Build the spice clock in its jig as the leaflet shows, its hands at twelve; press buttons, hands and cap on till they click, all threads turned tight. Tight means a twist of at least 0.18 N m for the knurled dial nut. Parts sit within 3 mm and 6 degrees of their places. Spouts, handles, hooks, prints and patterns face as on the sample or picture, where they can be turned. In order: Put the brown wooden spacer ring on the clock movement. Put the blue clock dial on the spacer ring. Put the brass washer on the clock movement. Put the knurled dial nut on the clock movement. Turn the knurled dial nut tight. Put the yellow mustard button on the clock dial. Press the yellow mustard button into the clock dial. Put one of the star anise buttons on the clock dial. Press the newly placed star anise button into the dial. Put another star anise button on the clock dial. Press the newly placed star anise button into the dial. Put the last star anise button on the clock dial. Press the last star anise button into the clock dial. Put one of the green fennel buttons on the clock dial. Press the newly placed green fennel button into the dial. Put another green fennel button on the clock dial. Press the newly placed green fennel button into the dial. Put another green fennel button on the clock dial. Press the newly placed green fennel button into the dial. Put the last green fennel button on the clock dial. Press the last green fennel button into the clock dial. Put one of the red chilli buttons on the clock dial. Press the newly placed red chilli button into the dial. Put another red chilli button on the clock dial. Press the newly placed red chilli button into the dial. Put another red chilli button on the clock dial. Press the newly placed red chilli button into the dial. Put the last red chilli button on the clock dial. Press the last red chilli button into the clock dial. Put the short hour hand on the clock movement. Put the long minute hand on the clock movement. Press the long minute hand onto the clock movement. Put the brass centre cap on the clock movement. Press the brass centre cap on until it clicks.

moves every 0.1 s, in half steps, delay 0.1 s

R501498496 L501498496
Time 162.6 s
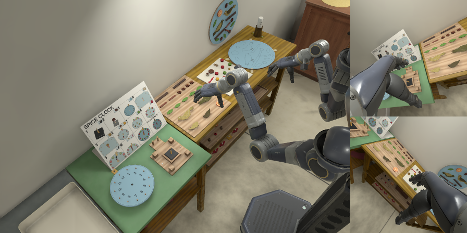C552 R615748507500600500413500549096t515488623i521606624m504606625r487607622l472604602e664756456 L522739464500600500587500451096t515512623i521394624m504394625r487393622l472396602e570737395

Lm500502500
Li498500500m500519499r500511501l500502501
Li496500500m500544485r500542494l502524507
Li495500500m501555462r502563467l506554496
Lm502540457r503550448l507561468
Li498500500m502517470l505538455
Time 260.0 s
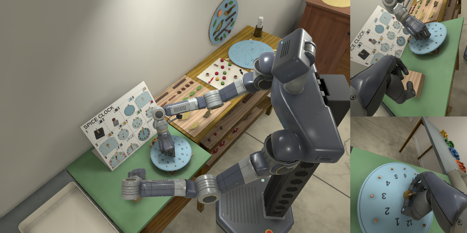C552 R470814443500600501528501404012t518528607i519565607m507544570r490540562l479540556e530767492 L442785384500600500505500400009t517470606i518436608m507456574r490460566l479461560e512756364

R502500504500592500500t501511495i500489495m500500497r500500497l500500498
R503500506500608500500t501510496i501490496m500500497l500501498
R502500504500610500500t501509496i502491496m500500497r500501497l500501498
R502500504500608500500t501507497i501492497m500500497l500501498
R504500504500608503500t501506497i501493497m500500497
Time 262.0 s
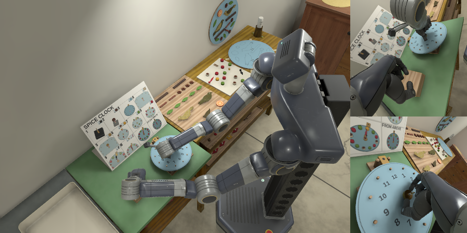C552 R472814443501600500527500596015t518526607i517567608m507545563r490543556l478542551e532765455 L442786384500600500505500400009t517470606i518436608m507456574r490460566l479461560e512756364

R500500506499414501500t499497500
R503500506500394500500t499499499i500502500m500499505r500498503l501498502
R502500504501390501500m500499506r500499503l500498505
R500500503501392501500m500500506r500498506l500499504
R500500503500392500500m500500506r500499503l500499503
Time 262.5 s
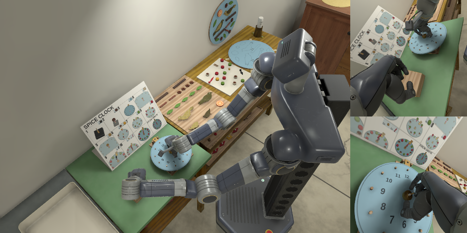C552 R471814444500600500445500584019t517523607i517570608m507544568r490542559l478540554e543779469 L442785384500600500505500400009t517470606i518436608m507456574r490460566l479461560e512756364

R500498503500392500500m500500505l500500502
R499498501500392500500r500500502e553524555
R499498501500394500500l501500502
R499498501500396500500r500500502l501500502
R500500500500396500500m499500501r500500502
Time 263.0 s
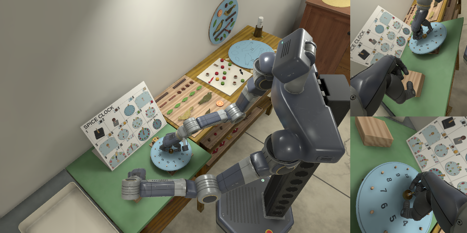C552 R471814444501600500400501497019t517523606i517571608m507544573r490541563l478539558e559788484 L442785384500600500505500400009t517470606i518436608m507456574r490460566l479461560e512756363

R499500499500396500500r500500502l500500502
R497498500500396500500
R499498501499394499500r500499501
R501500499499390499500r500499501
R501498499499390499500t500503500i500497500
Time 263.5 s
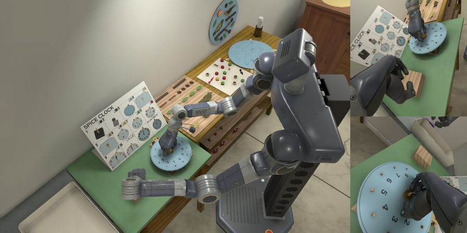C552 R470814444500600501448501414019t517523606i517571608m506544574r490540565l478539560e552784493 L442785384500600500505500400009t517470606i518436608m507456574r490460566l479461560e512756363

R503498497500390497500t500505500i500495500
R503496497499394499500i500495500
R503494497499430499500i500495500
R501496499500472500500t500499500i500498499
Rt501506497i502491496m501500498r500501498l501500498
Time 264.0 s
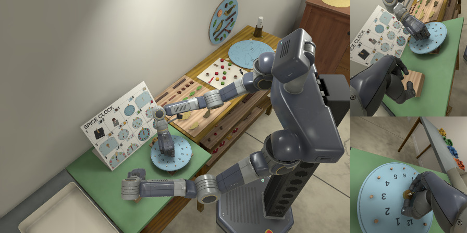C552 R470814443500600500529500404013t517527607i517566609m506544574r490540566l478539560e531768492 L442786384500600500505500400009t517470606i518436608m507456574r490460566l479461560e512756364

Rt501514494i503485492m501500497r500500497
R503498503t501518492i503483490m500500497r500500497l501500497
Rm500500497r500500497
Rt502519491i504481490m500500497r500500497l500500497
Rm500500497r500500497
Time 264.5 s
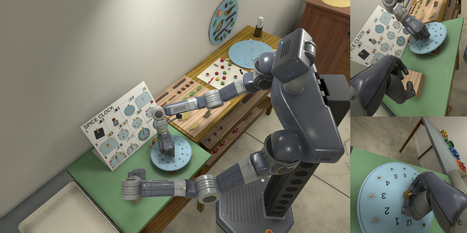C552 R470814443500600501530501404011t517528606i517565608m506544570r490540562l479539557e530767492 L442786384500600500505500400009t517470606i518436608m507456574r490460566l479461560e512756363

Rm500500497r500500497l500500498
R504502501m500500497r500501497l500501498
hold
Ri504481489m500500497r499501498l500501498
hold
hold
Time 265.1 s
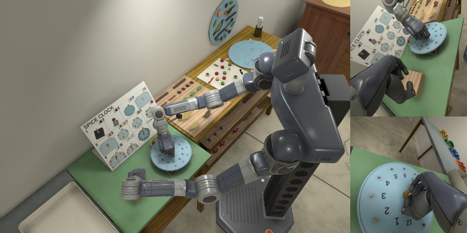C552 R470813443500600501530501404011t517528607i517565608m506544565r490541558l479541553e530767492 L442785384500600500505500400009t517470606i518436608m507456574r490460566l479461560e512756363

R503502503500508500500m500501498r500501499l500501499
R503504503500518500500
R503504503500522500500
R503506503500522500500r500502499l500500499
R503506503500530500500
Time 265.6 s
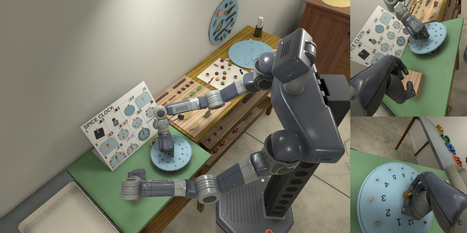C552 R470814443500600501519501402012t517528607i517565608m506545562r490542556l478542552e533769493 L442785384500600500505500400009t517470606i518436608m507456574r490460566l479461560e512756363

R503506503500536500500
R503506503500528500500e522518512
R501500501500500500500e497498500
hold
hold
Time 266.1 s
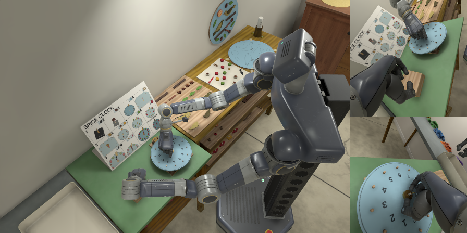C552 R470814443500600501500501400012t518528607i518565608m506545562r490543556l478542551e537773495 L442785384500600500505500400009t517470606i518436608m507456574r490460566l479461560e512756363

hold
hold
R503500500500502500500
R501500501500512500500
R501500501499524501500
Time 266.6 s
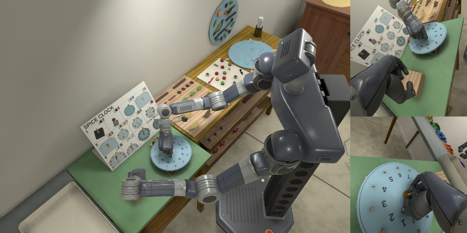C552 R470814443500600501500501400012t518528607i518565608m506545562r490543556l478542551e537773494 L442785384500600500505500400009t517470606i518436608m507456574r490460566l479461560e512756364

R503502503499528501500
R503502503500526500500
R501502501500518500500
hold
hold
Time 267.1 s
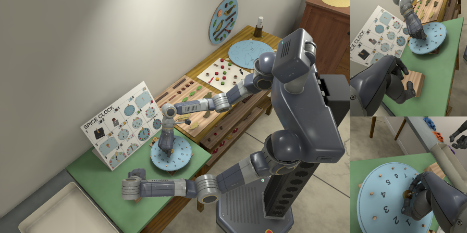C552 R470814443500600500480500402012t517528607i518565608m506545562r490543556l478542551e542777495 L442785384500600500505500400009t517470606i518436608m507456574r490460566l479461560e512756363

R501502501500512500500
R501502501500524500500
R503502503500528500500
R503502503500526500500
R501502501500516500500
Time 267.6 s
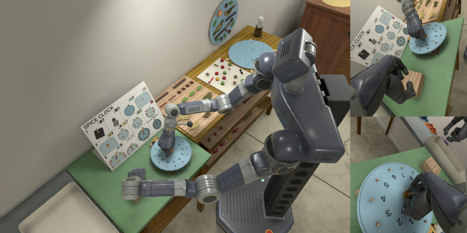C552 R470814444500600500464500407012t517528607i518565608m506545562r490543556l478542551e546780494 L442785384500600500505500400009t517470606i518436608m507456574r490460566l479461560e512756364

R501502501500506500500
hold
hold
R501502501500512500500
R503502503500524500500
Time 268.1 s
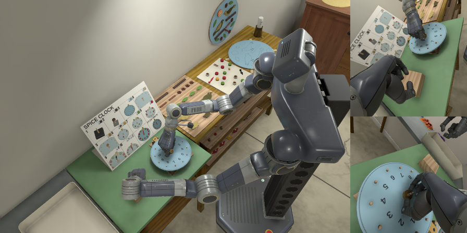C552 R470814444500600500458500409012t517528607i518565608m506545562r490543556l478542551e547781494 L442785384500600500505500400009t517470606i518436608m507456574r490460566l479461560e512756364

R503502503500530500500
R503502503500528500500
R501502501500516500500
hold
hold
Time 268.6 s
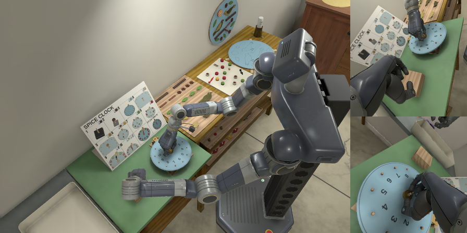C552 R470814444500600500441500419012t517528607i518565608m506545562r490543556l478542551e552784493 L442785384500600500505500400009t517470606i518436608m507456574r490460566l479461560e512756363

R501504501501510501500
R503504503501518501500
R503506503500520500500
R501506501500522500500
R503506503500530500500
